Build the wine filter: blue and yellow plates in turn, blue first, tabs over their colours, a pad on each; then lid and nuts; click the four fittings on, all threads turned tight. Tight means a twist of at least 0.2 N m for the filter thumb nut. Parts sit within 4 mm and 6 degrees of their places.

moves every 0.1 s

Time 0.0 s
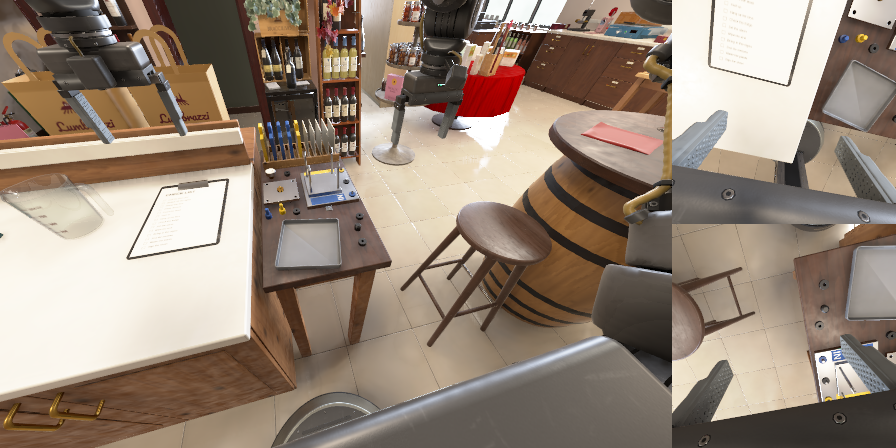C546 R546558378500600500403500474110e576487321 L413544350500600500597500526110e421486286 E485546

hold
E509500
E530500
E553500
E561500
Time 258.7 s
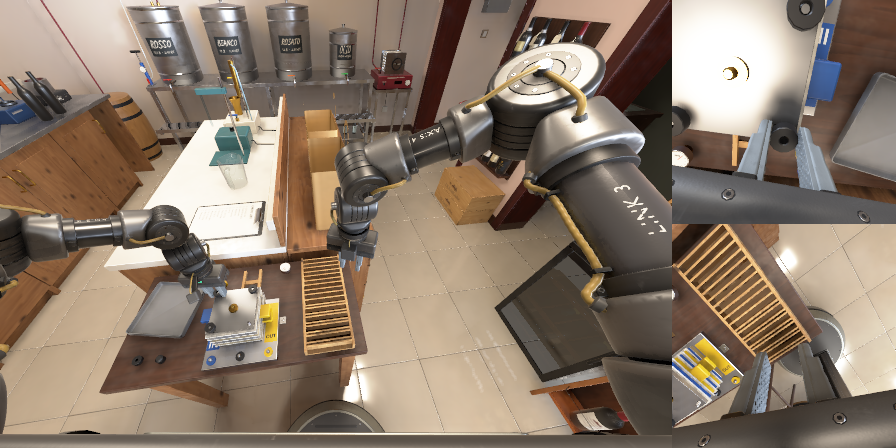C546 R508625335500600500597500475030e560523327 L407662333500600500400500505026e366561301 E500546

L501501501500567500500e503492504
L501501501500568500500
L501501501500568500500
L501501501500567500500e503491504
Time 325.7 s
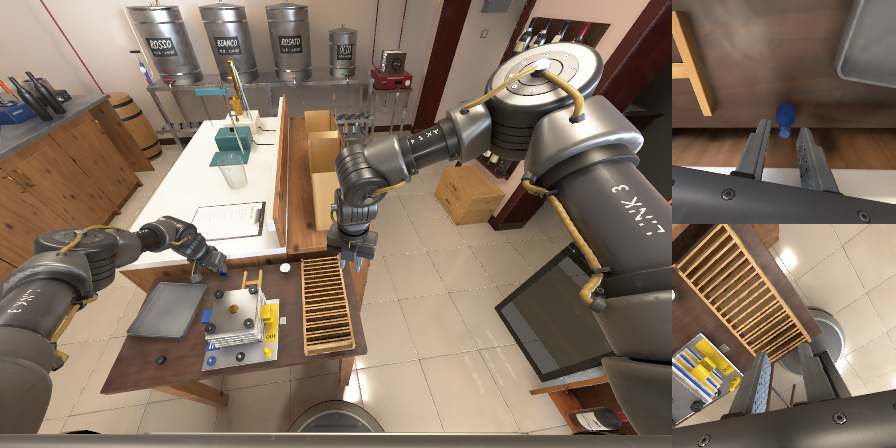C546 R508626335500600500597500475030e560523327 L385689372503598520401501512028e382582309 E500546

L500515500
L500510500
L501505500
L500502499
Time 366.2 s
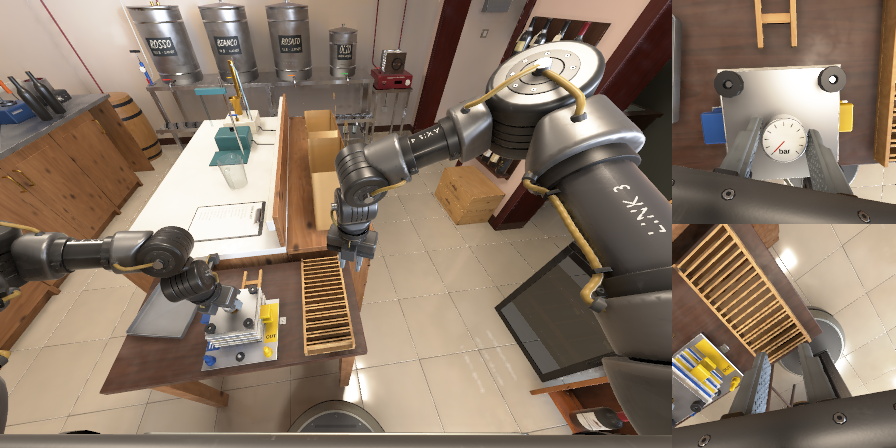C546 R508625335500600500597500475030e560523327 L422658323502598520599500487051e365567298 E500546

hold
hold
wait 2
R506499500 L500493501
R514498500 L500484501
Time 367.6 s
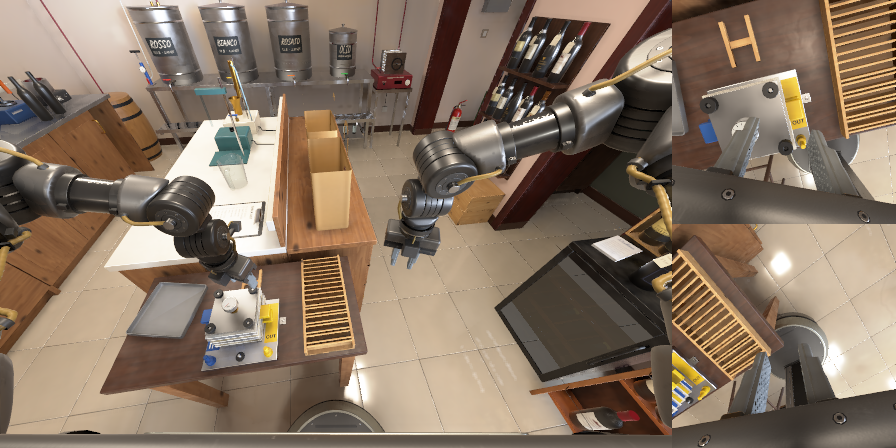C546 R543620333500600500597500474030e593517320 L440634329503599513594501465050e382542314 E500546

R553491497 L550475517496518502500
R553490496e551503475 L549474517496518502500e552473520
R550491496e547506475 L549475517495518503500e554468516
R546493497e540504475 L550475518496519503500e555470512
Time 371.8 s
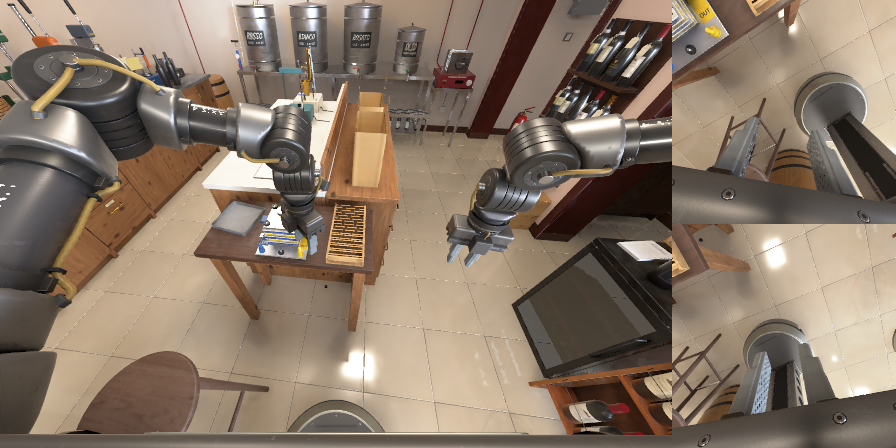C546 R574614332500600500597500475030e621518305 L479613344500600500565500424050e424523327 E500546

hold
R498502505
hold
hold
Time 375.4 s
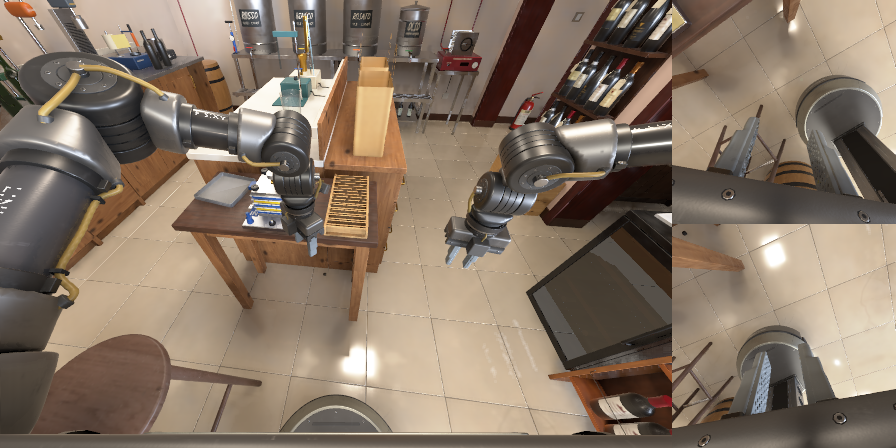C546 R574616332500600500597500475030e621519305 L479616344500600500565500424050e424525326 E500546

R500522500e500522500 L500522500e500522500
R500520500e500521499 L500520500e500521500
R500521500e500522500 L500521500e500522500
R500523499e500523500 L500522500e500522500
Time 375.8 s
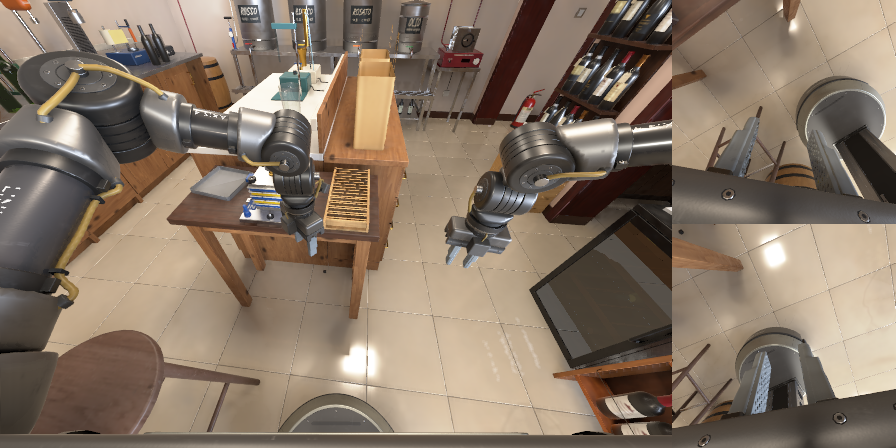C546 R574616332500600500597500475030e621519305 L479615344500600500565500424050e424525326 E500546

R500523500e500522500 L500523500e500522500
R500521500e500521500 L500522500e500521500
R500520500e500521500 L500521499e500521500
R499520499e500521500 L500520499e499521500
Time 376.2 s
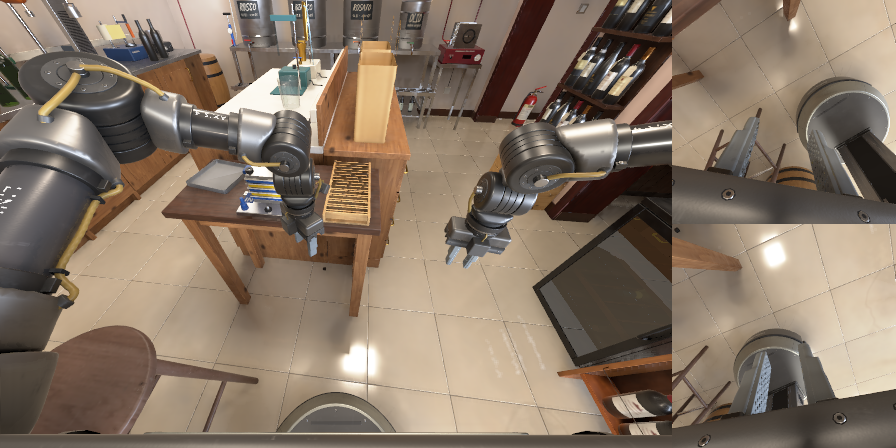C546 R574616332500600500597500475030e621519305 L479616344500600500565500424050e424525326 E500546

R500521500e500521500 L500520500e499521500
R500520500e500520500 L500520500e500520500
R500520500e500520500 L499520500e500520500
R500520500e500521500 L500521500e500521500
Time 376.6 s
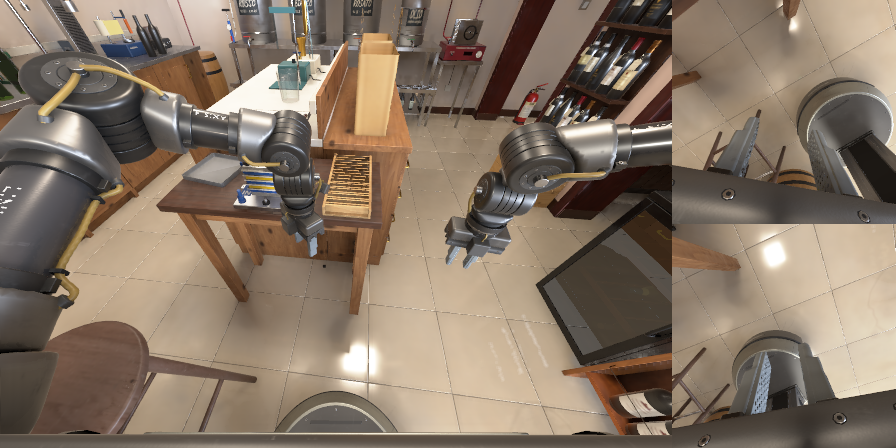C546 R574616332500600500597500475030e621519305 L479616344500600500565500424050e424525326 E500546

R500521500e500522500 L500521500e500522500
R500522500e500522500 L500522500e500522500
R500522500e500521500 L500521500e500521500
R500520500e500520500 L500520500e500520500
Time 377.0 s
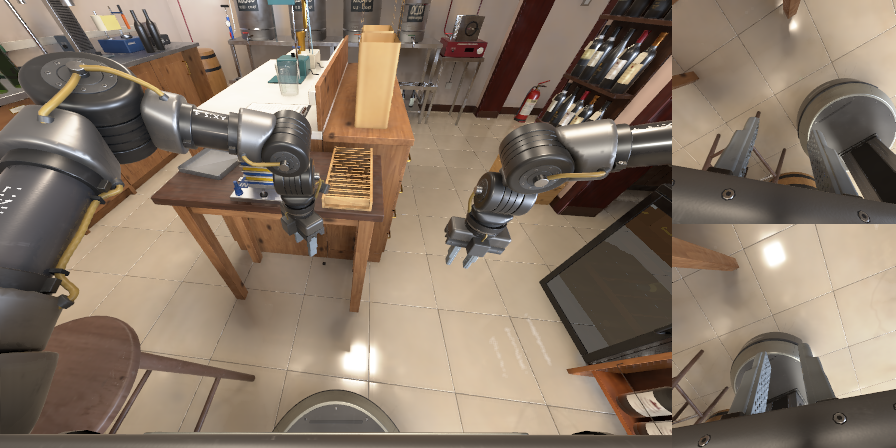C546 R574616332500600500597500475030e621519305 L479616344500600500565500424050e424525326 E500546

R499519500e500520500 L500519500e500519500
R499519500e500520500 L500519499e500520500
R500521499e500521500 L499521500e500521500
R500520500e500520499 L500521500e500521500
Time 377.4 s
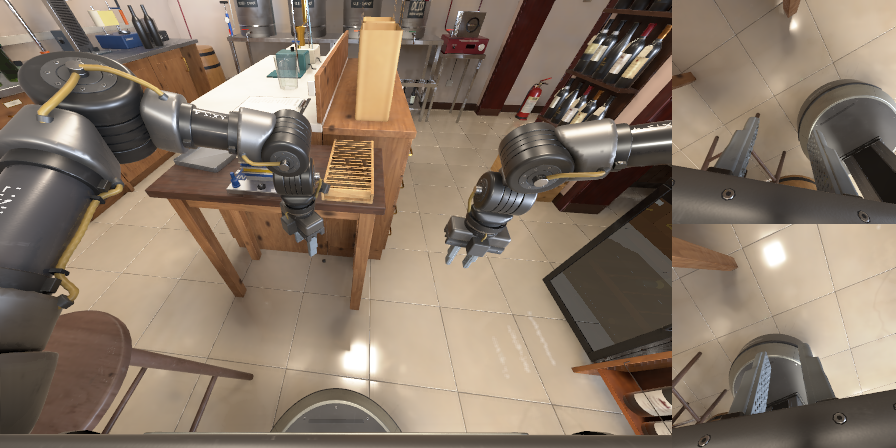C546 R574616332500600500597500475030e621519305 L479615344500600500565500424050e424525326 E500546

R500521500e500521499 L500521500e500521499
R500520500e500521499 L500519499e500521499
R500518499e500520498 L500517500e499519499
R500513500e500515498 L500514500e499515499
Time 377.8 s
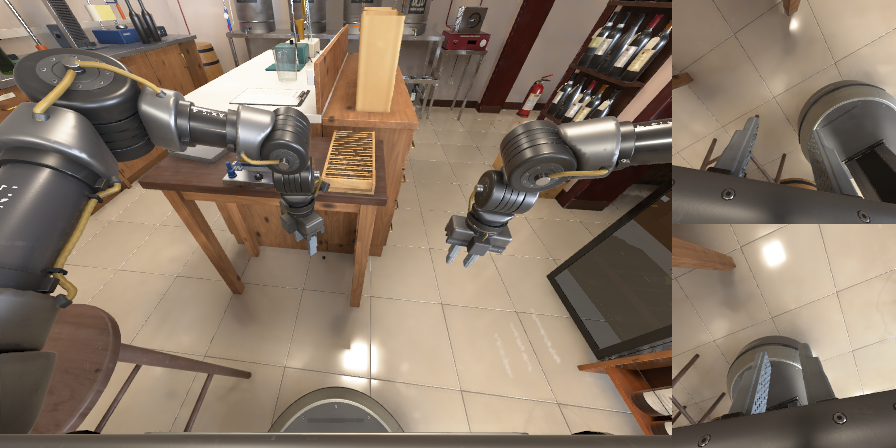C546 R574615332500600500597500475030e621518304 L479614344500600500565500424050e424524326 E500546

R500510500e500511499 L500511500e500511500
R500506500e500507500 L500507500e500507500
hold
hold
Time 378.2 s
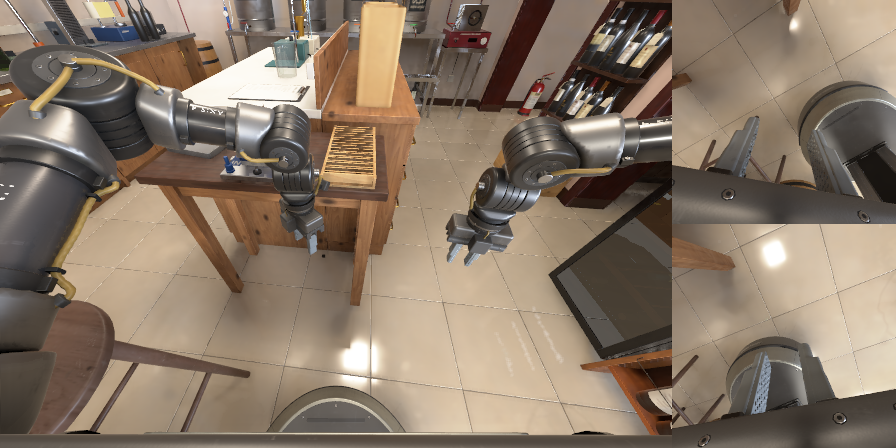C546 R574614332500600500597500475030e621517304 L479613344500600500565500424050e424523326 E500546

hold
hold
R500501500
R500502500 L500502500
R500505500e500505500 L500505499e500505500
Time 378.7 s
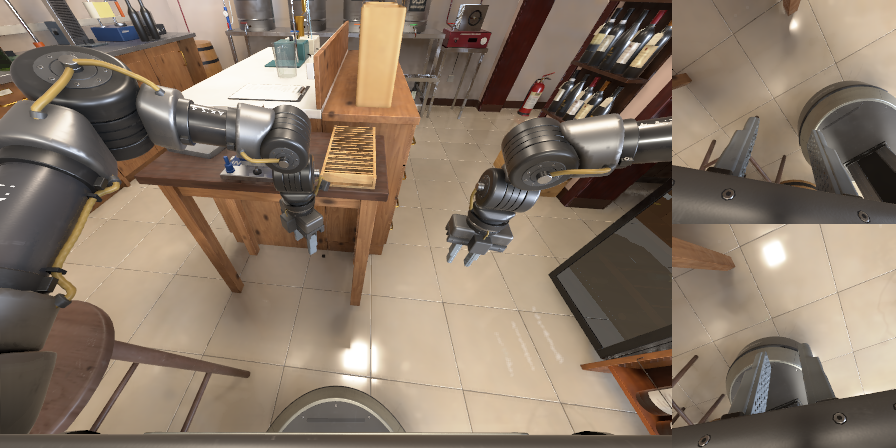C546 R574614332500600500597500475030e621517304 L479614344500600500565500424050e424523326 E500546

R500509500e500509500 L499509499e499509500
R500512500e500513500 L499512500e499513500
R500515500e500515500 L500515501e500515500
R500519500e500519500 L500519500e500519500
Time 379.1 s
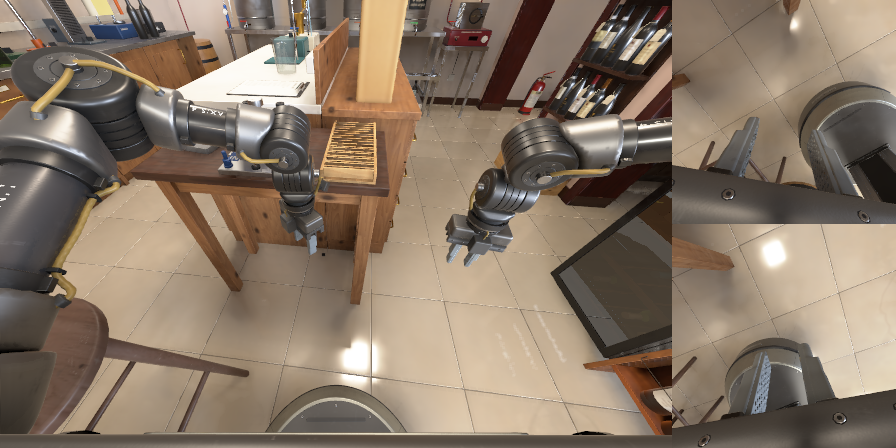C546 R574615332500600500597500474030e621517304 L479614344500600500565500424050e424523326 E500546

R500523500e500522500 L500522500e500522500
R500525500e500525501 L500525500e500525500
R500528500e500526502 L500528500e500527501
R500526500e500525502 L500527500e500526501
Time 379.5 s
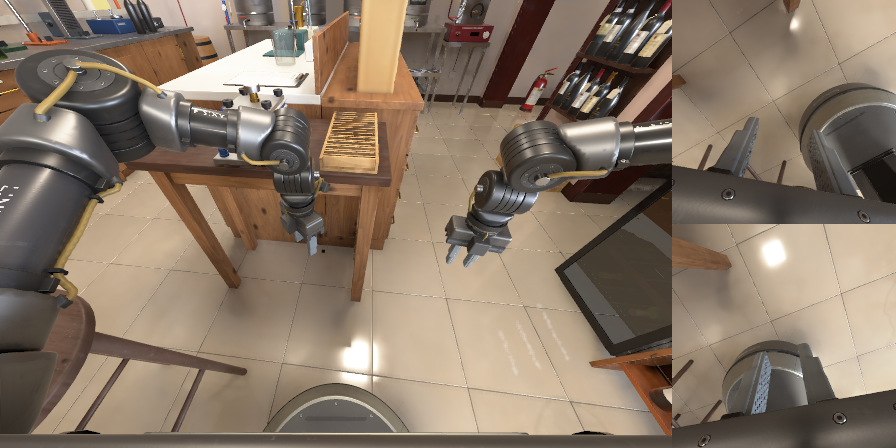C546 R574616332500600500597500475030e621517305 L479615344500600500565500424050e424523326 E500546

R500524500e500523501 L500524500e500523500
R499521500e500522500 L500522500e500521500
R500522499e500522500 L500521499e500521500
R500520499e500520500 L500520499e500521500
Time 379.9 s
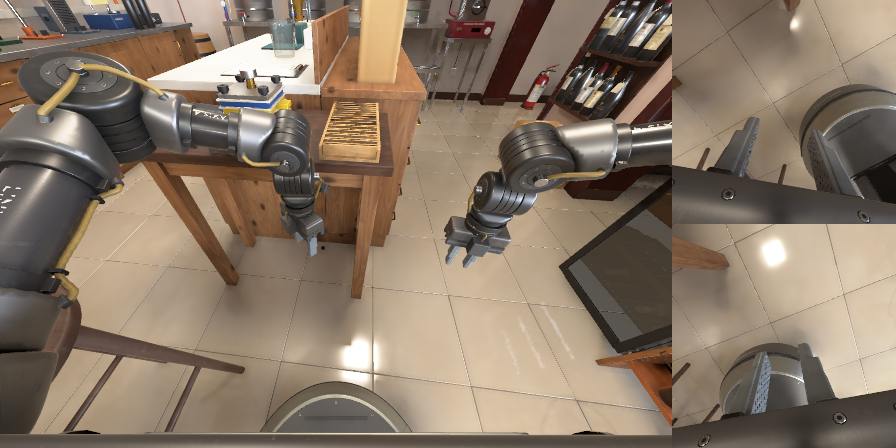C546 R574616332500600500597500475030e621518305 L479615344500600500565500424050e424524326 E500546

R500520500e500520499 L500520500e500521500
R500522500e500523500 L500523500e500523500
R500523500e500524500 L500523500e500523500
R500522500e500523500 L500522500e500522500
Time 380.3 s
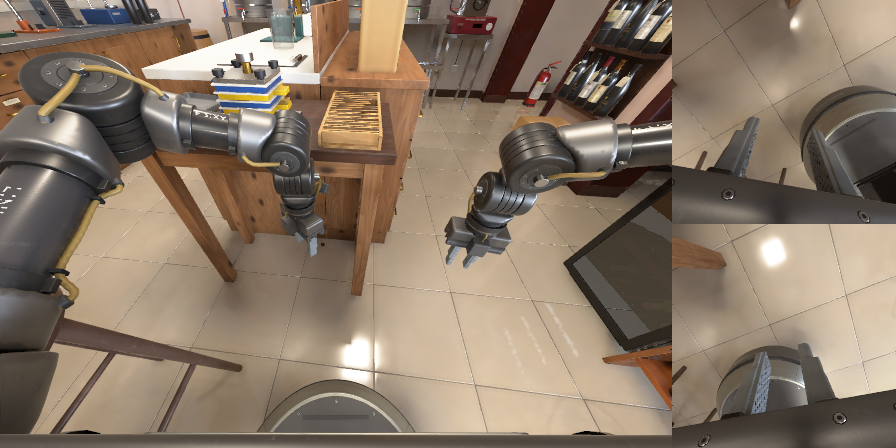C546 R574616332500600500597500475030e621518305 L479615344500600500565500424050e424524326 E500546

R500523500e500522500 L500522500e500522500
R500522500e500522500 L500522500e500522500
R500523500e500523500 L500523500e500523500
R500521500e500522500 L500522500e500522500
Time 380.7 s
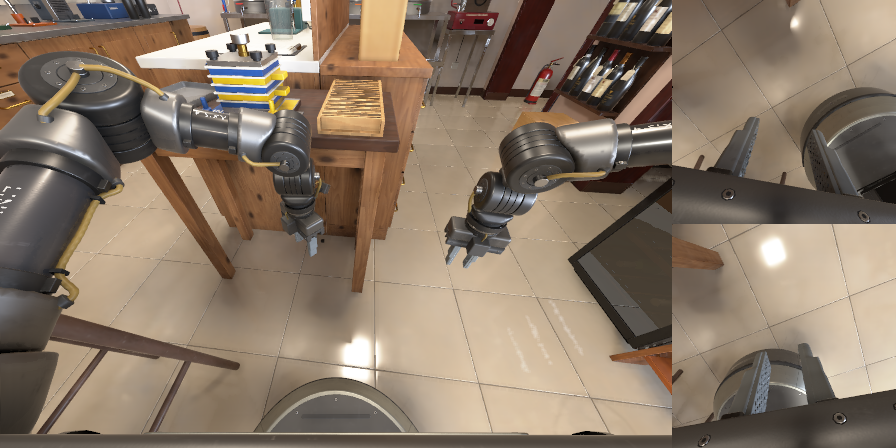C546 R574616332500600500597500475030e621518305 L479615344500600500565500424050e424524326 E500546

R500522500e500522500 L500521500e500522500
R500521500e500522500 L500521500e499522500
R500522500e500522500 L499522500e499522500
R500522500e500522500 L499522500e500522500
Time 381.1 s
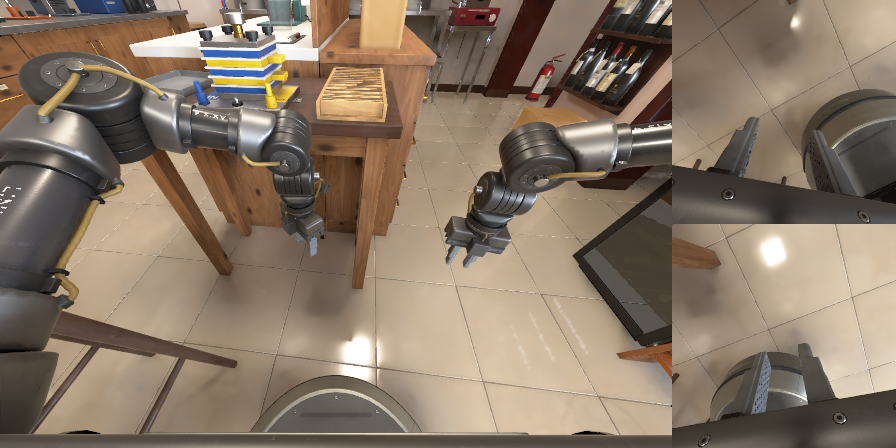C546 R574616332500600500597500475030e621518305 L478615344500600500565500424050e424524326 E500546

R500522499e500522500 L500522500e500521500
R500522499e500522500 L500522500e500522500
R500521500e500522500 L500522500e500522500
R500521500e500521500 L500521499e500522500
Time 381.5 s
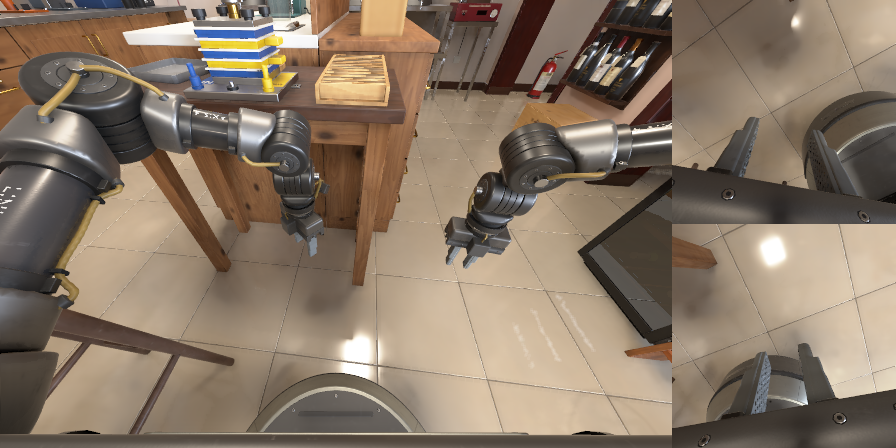C546 R574616332500600500597500475030e621518305 L478616344500600500565500424050e424524326 E500546

R499521500e500521500 L500521499e500521500
R500521500e500521500 L500521500e500521500
R500521500e500521500 L500521500e500521500
R500521500e500521500 L500521500e500521500
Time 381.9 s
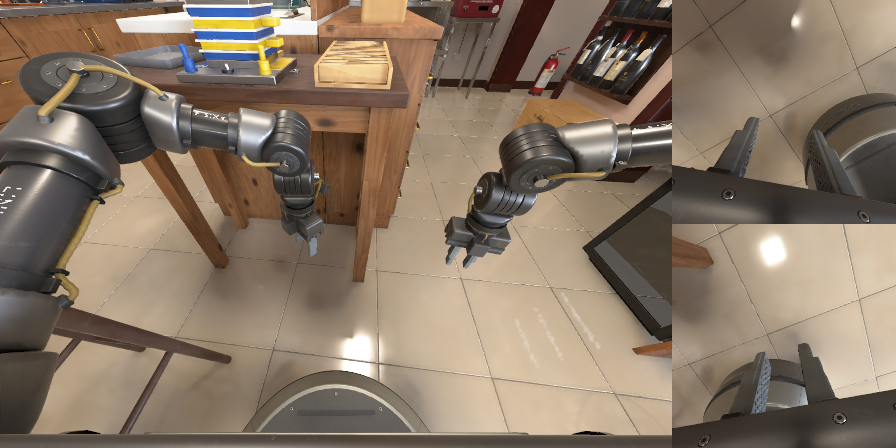C546 R574616332500600500597500475030e621518305 L479616344500600500565500424050e424524326 E500546

R500520500e500521500 L500520500e500521500
R500520500e500520500 L500520500e500520500
R500519500e500520500 L500519500e500519500
R500519500e500519500 L500519500e500519500
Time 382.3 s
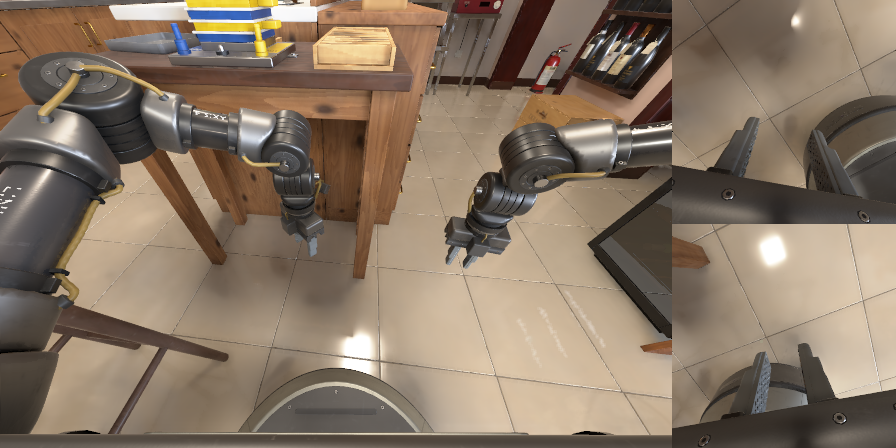C546 R574616332500600500597500475030e621518305 L479615344500600500565500424050e424524326 E500546

R500520500e500520500 L500520500e500520500
R500521500e500521500 L500521500e500521500
R500521500e500521500 L500521500e500521500
R500519500e500520499 L500519500e500520500
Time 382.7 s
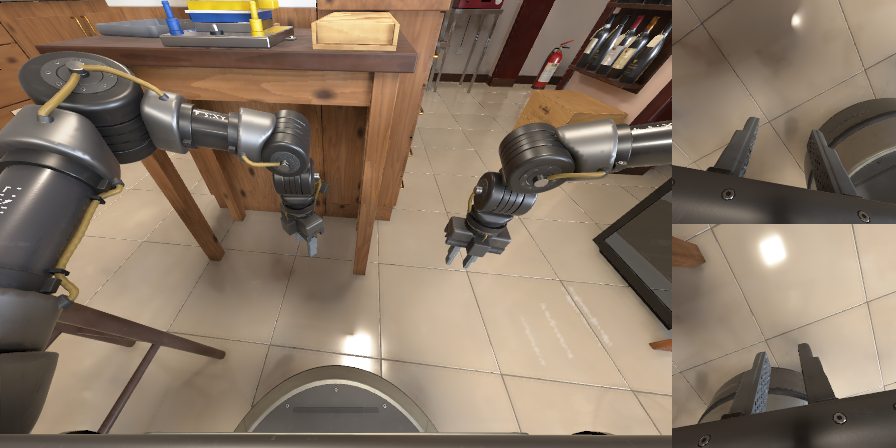C546 R574616332500600500597500475030e621518305 L479615344500600500565500424050e424524326 E500546

R500521500e500521500 L500521500e500522500
R500521500e500521500 L500521500e500521500
R500521500e500521500 L500521500e500521500
R500521500e500522500 L500521500e500521500
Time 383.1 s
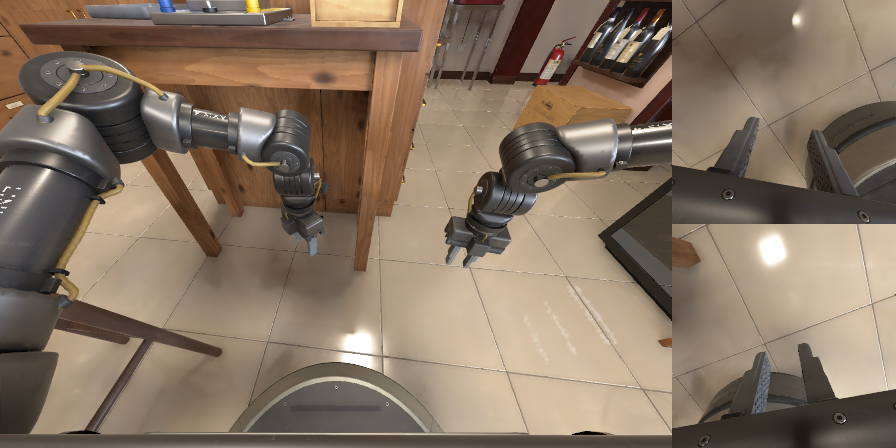C546 R574616332500600500597500475030e621518305 L479615344500600500565500424050e424524326 E500546

R500521500e500521500 L500521500e500521500
R500519500e500519499 L500519500e500519499
R500515500e500517498 L500515500e499517498
R499511500e500514498 L500511499e499513499
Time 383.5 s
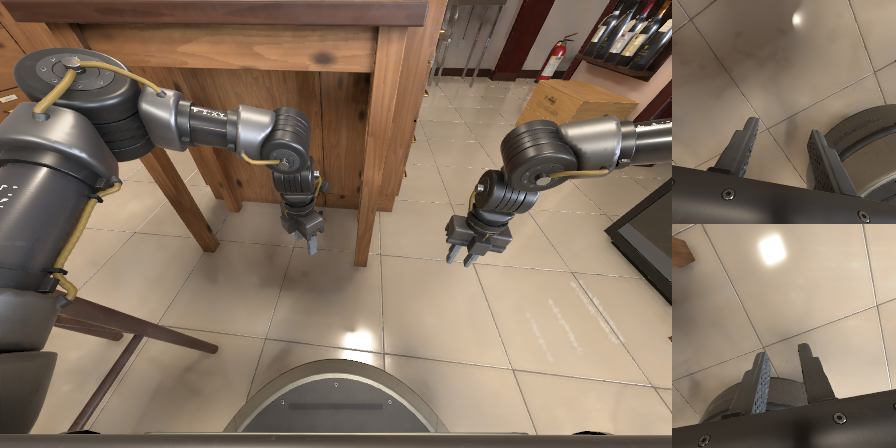C546 R574615332500600500597500475030e621517304 L479614344500600500565500424050e424523326 E500546

R499507500e500509499 L500507500e499509499
L500504500
hold
hold
R500502500 L500502500
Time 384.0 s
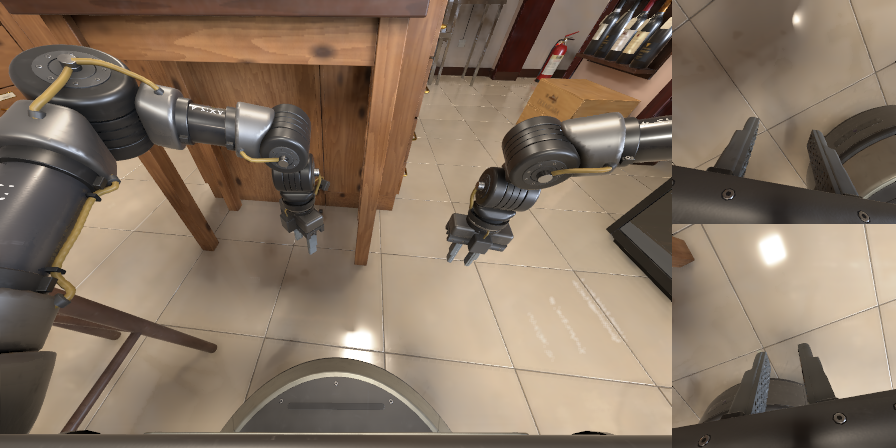C546 R574614332500600500597500475030e621517304 L479613344500600500565500424050e424523326 E500546

R500507500e500507500 L500507500e500506500
R500515500e500514500 L500514500e500514500
R500523499e500523500 L499523500e500522500
R500528500e500527501 L500528500e500527501
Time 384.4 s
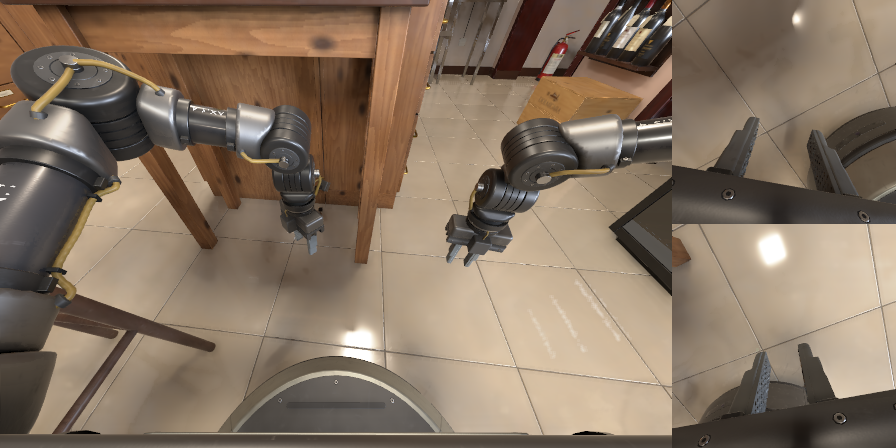C546 R574615332500600500597500475030e621518304 L479614344500600500565500424050e424523326 E500546

R500529500e501529501 L500530500e500529501
R500529500e500527501 L500529500e500528501
R500526500e500525500 L500526500e500526500
R500522500e500523499 L500522500e499523499
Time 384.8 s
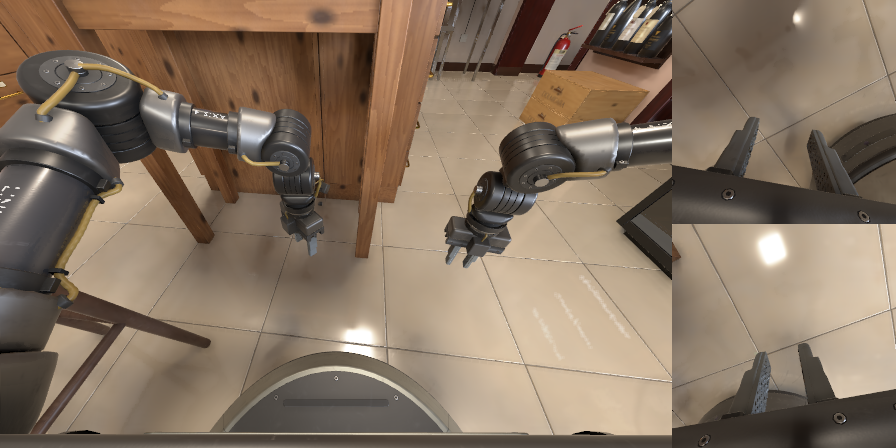C546 R574616332500600500597500475030e621518305 L479615344500600500565500424050e424525326 E500546

R500515500e501518498 L500515500e499517499
hold
hold
hold
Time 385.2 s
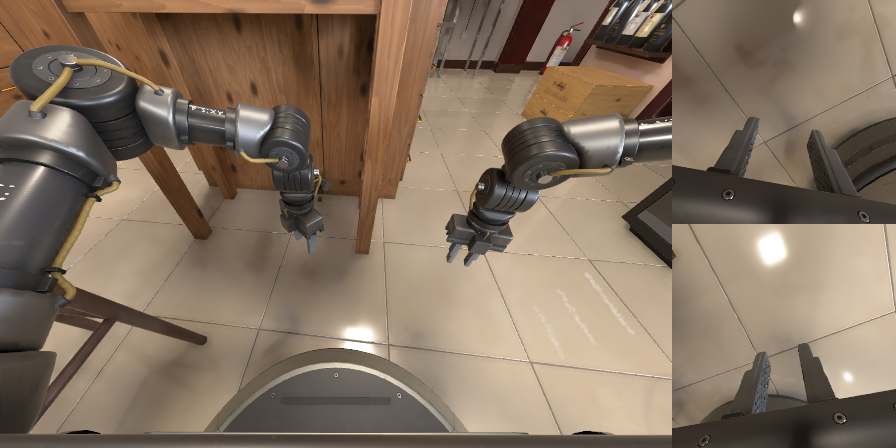C546 R574614332500600500597500475030e621518304 L479613344500600500565500424050e424523326 E500546

hold
hold
L499506501500503500486
L497514503501506499500
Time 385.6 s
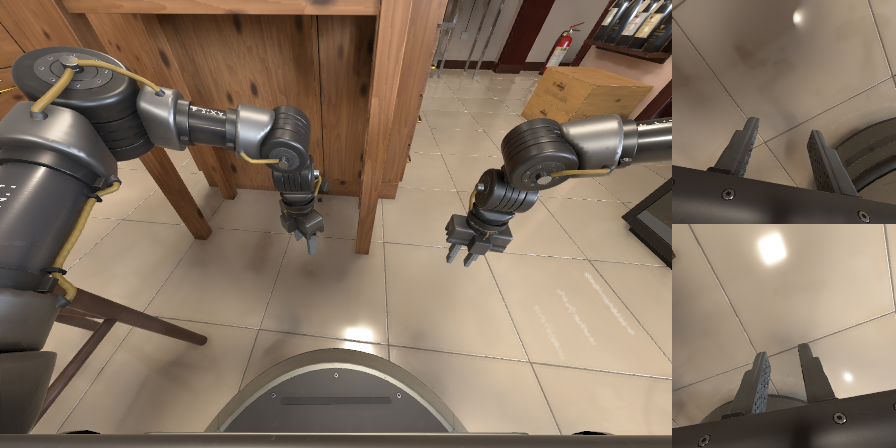C546 R574615332500600500597500475030e621518304 L478614344500600500564500423047e424524326 E500546

L494527506501511498500
L492537508501515497500
L491544509502519496500
L491546510502520496500
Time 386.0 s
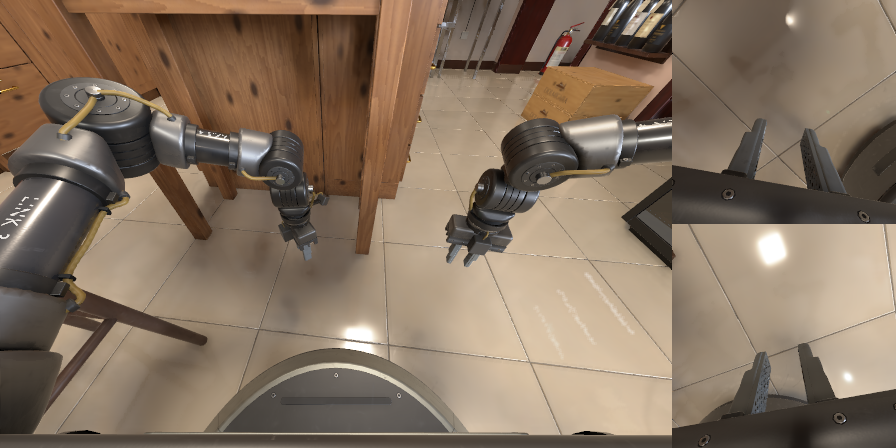C546 R574615332500600500597500475030e621518304 L476627347504600501548499413036e420533328 E500546

L490546510502520496500e491529503
L491543510502519496500e494526502
L493532508502514497500
L496521505501509498500
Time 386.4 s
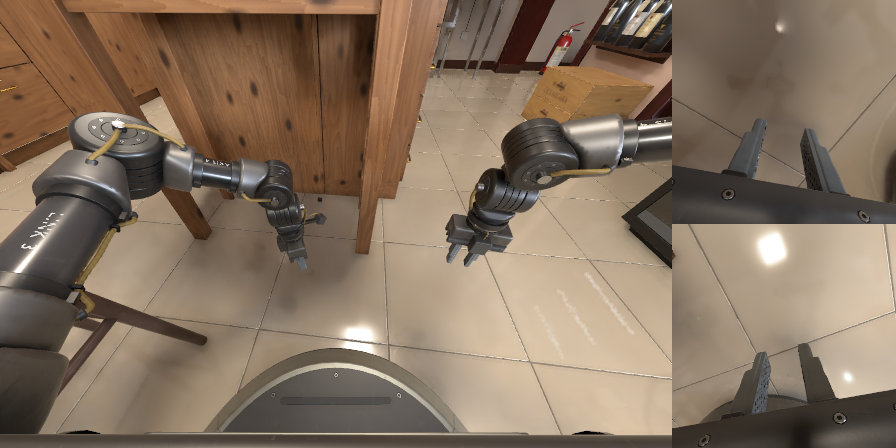C546 R574614332500600500597500475030e621518304 L472643350509600502525500403036e417543329 E500546

L498511502501505499500
hold
L500500500
hold
hold
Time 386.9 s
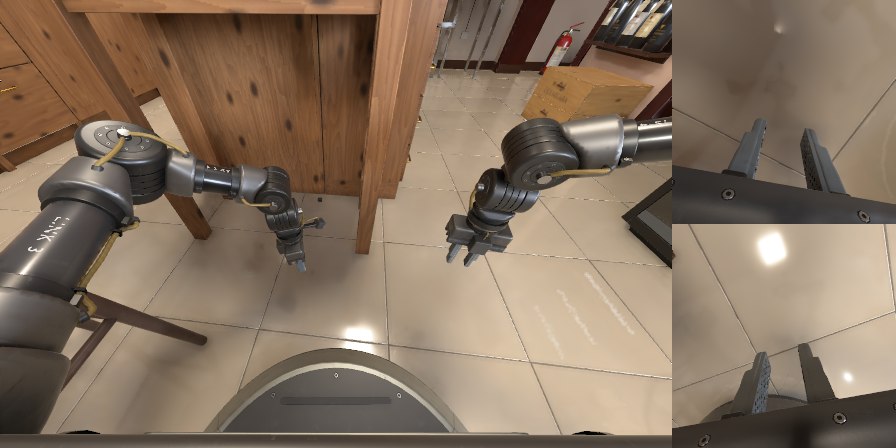C546 R574614332500600500597500475030e621518304 L472646351510600502521500402036e417545329 E500546

B502500499
B510500498
B521500496
B533500495
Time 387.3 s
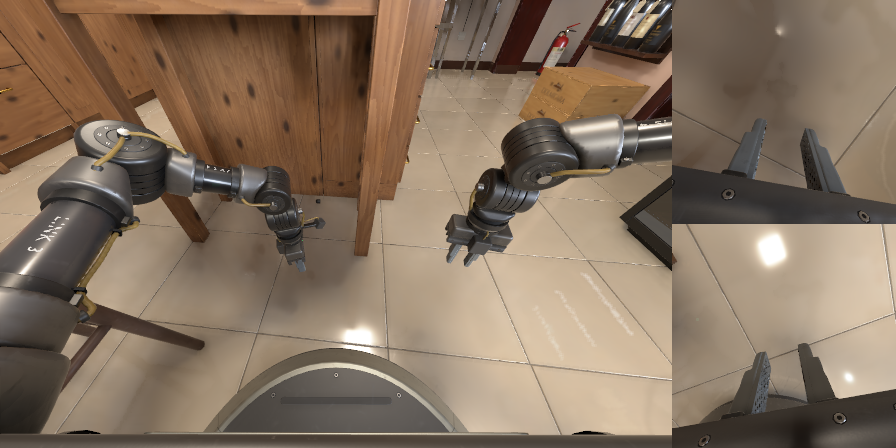C546 R574614332500600500597500475030e621518305 L472646351510599502521500402036e417545329 E500546

B543500495
B552500494
B560500491
B566500489
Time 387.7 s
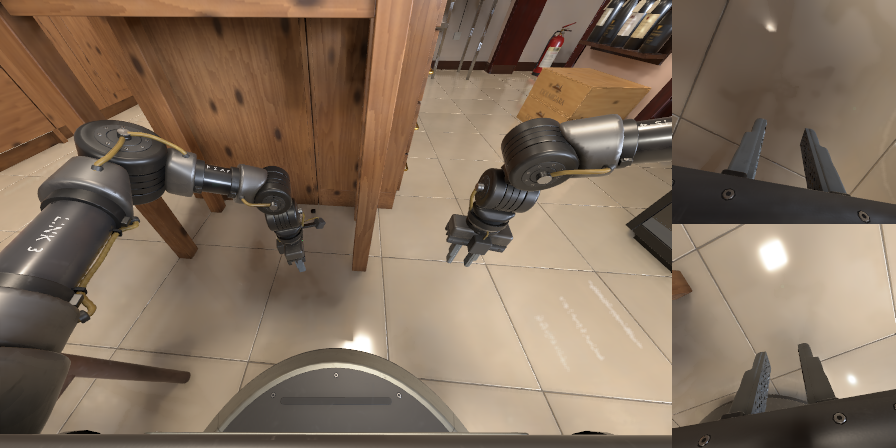C546 R574614332500600500597500475030e621518304 L472646351510600502521500402036e417545329 E500546

B570499487
B571499486
B570499486
B569500488
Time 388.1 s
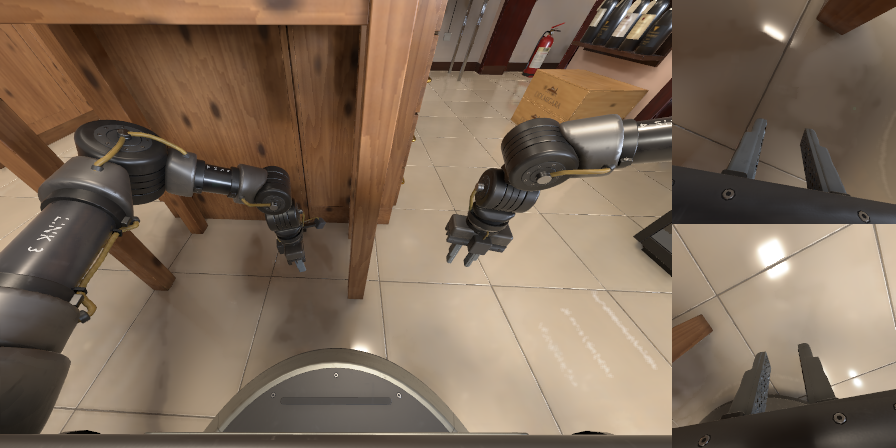C546 R574614332500600500597500475030e621518304 L472646351510600502521500402036e417545329 E500546

B565500488
B559500488
B551499488
B542500491
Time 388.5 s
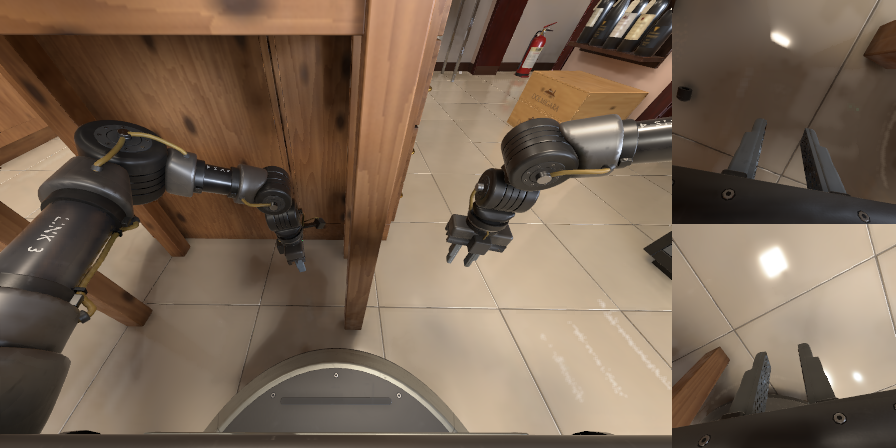C546 R574615332500600500597500475030e621518304 L472646351510600502521500402036e417545329 E500546

B532500494
B521500497
B509500497
hold
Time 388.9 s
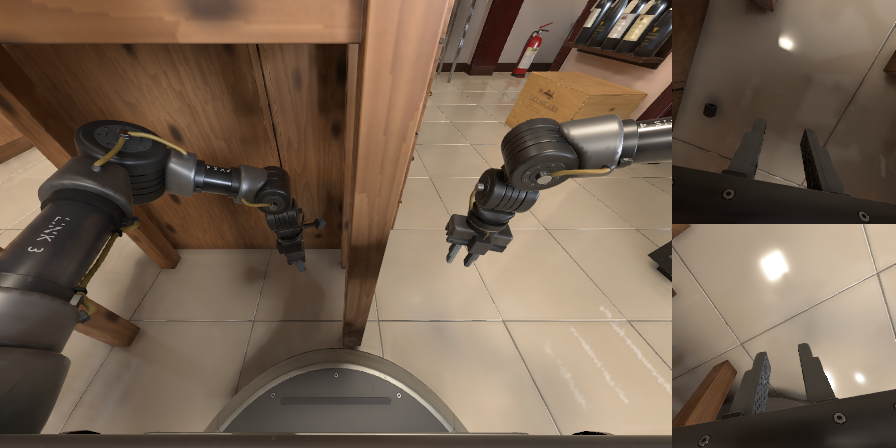C546 R574615331500600500597500475030e621518304 L472646351510600502521500402036e417545329 E500546

hold
hold
hold
L498502502500500499516
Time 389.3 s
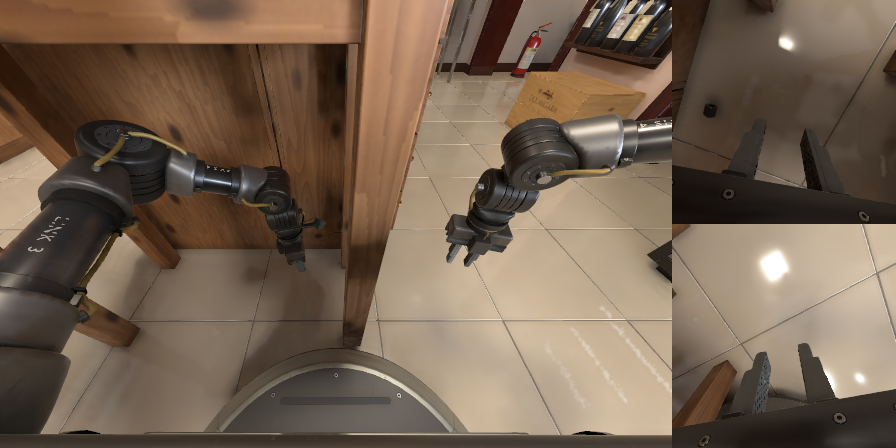C546 R574614332500600500597500475030e621518304 L472646351510600502521500402036e417545329 E500546

L496505506500500498500
L491511511501501497500
L487515516501501495500
L484518520501501494500
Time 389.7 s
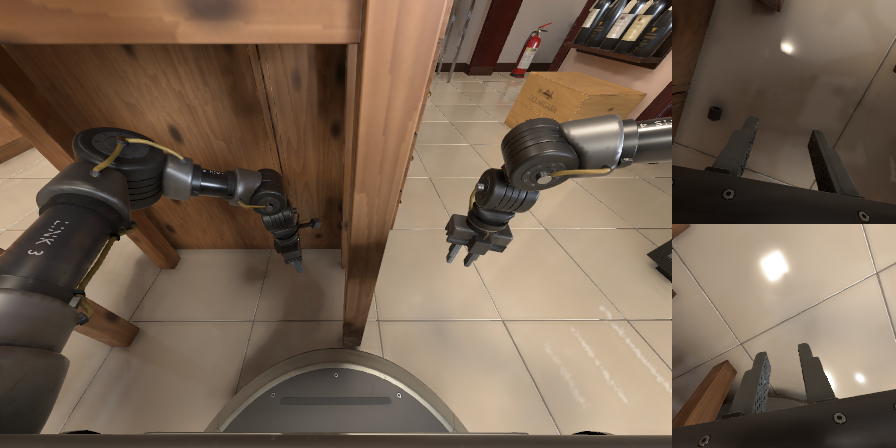C546 R574614332500600500597500475030e621518304 L469650355514599503520500402052e413548328 E500546

L483519522501501493500
L482520522502502493500
L482520522502502493500
L483520522502501493500
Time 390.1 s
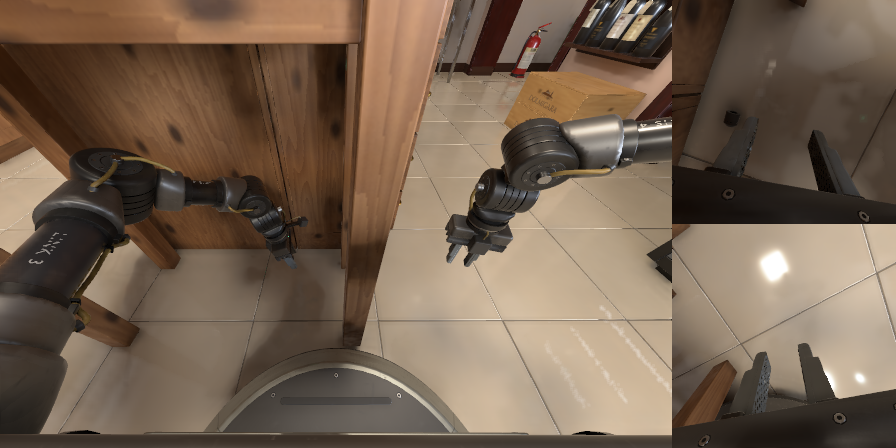C546 R574614332500600500597500475030e621518304 L462658363523597504518500402052e407555326 E500546

L484520522501501493500
R499500500 L483519521501501494500
L485517519501501494500
L489513514502501496500
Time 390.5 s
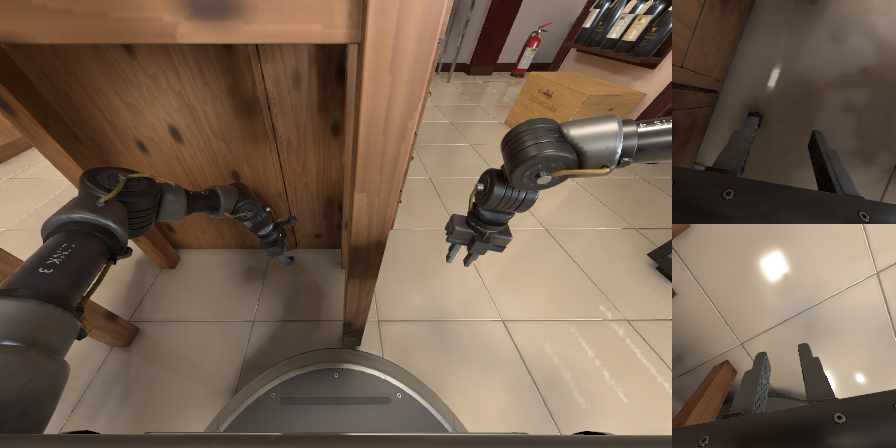C546 R573614332500600500597500475030e621518304 L456665371531595505517499401052e405563325 E500546

L493508510501501497500
L497503505
hold
hold
